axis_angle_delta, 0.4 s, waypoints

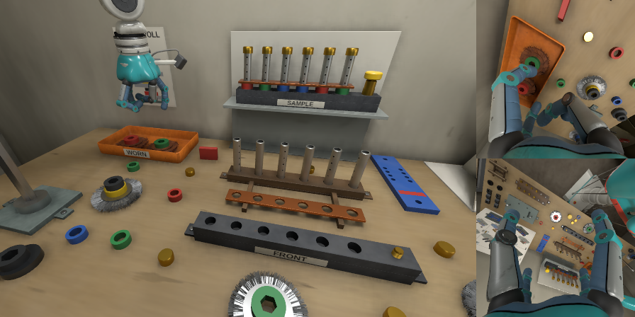R 354 -271 559, 0 0 -100, 0 100 0, 126, tips 0 -73 123, 72 0 123, 0 72 123, -72 0 123. L 478 450 148, 7 6 -100, -3 -100 -6, 8, tips 0 -23 85, 45 0 123, 0 -44 123, -19 0 91. Base. Head 28 31. Camera 155 42 309, 75 40 -52, 47 -88 0

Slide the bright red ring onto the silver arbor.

right position: 0.0 0.0 0.0
left position: -1.5 -10.2 0.3; rotation: -0.18 -0.02 -0.98 27.9; gripper: 0.8; thumb: 0.0 -0.1 0.0; index: -0.1 0.0 0.1; middle: 0.0 0.0 0.0; ring: 0.0 0.0 0.0
base: 0.0 0.0 0.0
head: -0.2 0.0
